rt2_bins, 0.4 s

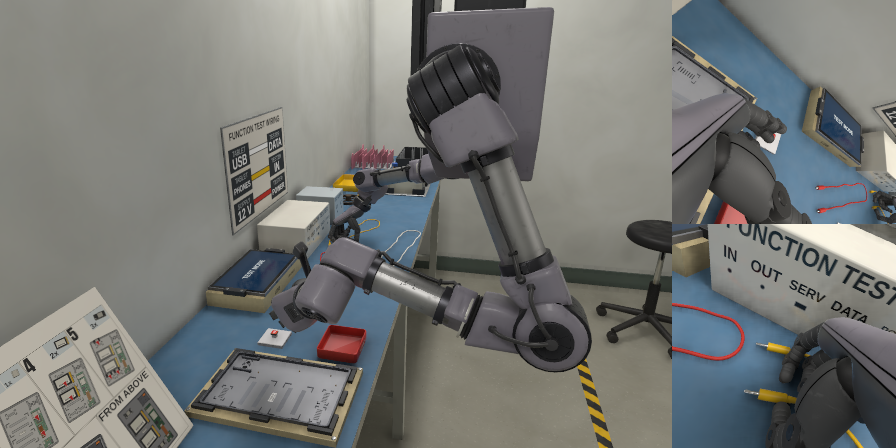R 406 -529 797, -10 28 -96, 99 8 -8, 10, tips 15 28 108, 22 63 108, 5 44 74, -11 40 66, -27 38 60. L 311 120 985, 4 -97 -23, -81 -17 57, 96, tips 15 12 123, 26 -105 124, 5 -106 125, -16 -106 122, -40 -102 103. Base. Camera 3 915 1440, 27 -90 -35, -96 -28 -3

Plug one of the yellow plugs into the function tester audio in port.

0 127 128 130 128 128 128 233 129 129 128 128 128 128 128 128 128 128 128 128 128 128 128 128 128 128 128 128 128 0 128 128 128 128 128 128 128 128 128 128 128 128 128 128 128 128 128 128
